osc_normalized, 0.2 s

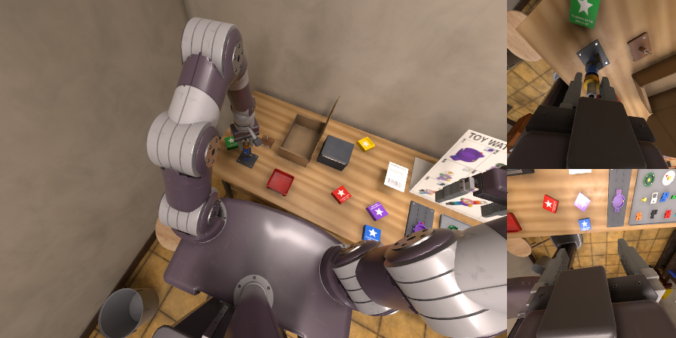R 307 -410 1152, 0 0 -100, 0 -100 0, 94. L 403 206 937, 0 0 -100, 66 -75 0, 35. Base. Head 20 64. Camera -1 21 1633, 40 15 -90, 35 -94 0

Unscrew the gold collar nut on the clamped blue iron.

[0.000, 0.000, 0.000, 0.000, 0.000, 0.000, -1.00, -0.001, 0.001, 0.002, 0.013, 0.005, -0.711, 0.25, 0.000, 0.000, 0.000, 0.000, 0.000]
